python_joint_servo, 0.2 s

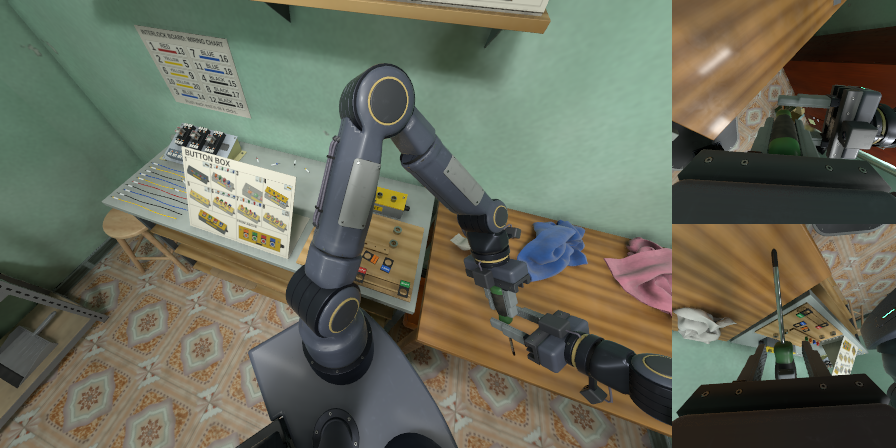R joints 16 36 29 114 17 32 82, 411 -11 986, -1 72 -70, -100 -2 0, 50. L joints 14 32 28 114 18 34 -5, 410 9 1005, 0 -70 -71, 0 -71 70, 29. Torso joints 555. Base. Head 60 55. Camera 9 62 1557, 29 49 -82, 86 -50 0
right.servo_j([0.285, 0.630, 0.510, 1.988, 0.294, 0.558, 1.439])
right.gripper.move(0.050)
left.servo_j([0.237, 0.565, 0.488, 1.989, 0.312, 0.587, -0.087])
left.gripper.move(0.029)
torso.move(0.555)
base.move(0.000, 0.000, 0.000)
head.move(1.043, 0.964)

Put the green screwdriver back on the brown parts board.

right.servo_j([0.285, 0.629, 0.509, 1.989, 0.295, 0.558, 1.439])
right.gripper.move(0.010)
left.servo_j([0.239, 0.566, 0.489, 1.989, 0.313, 0.588, -0.088])
left.gripper.move(0.000)
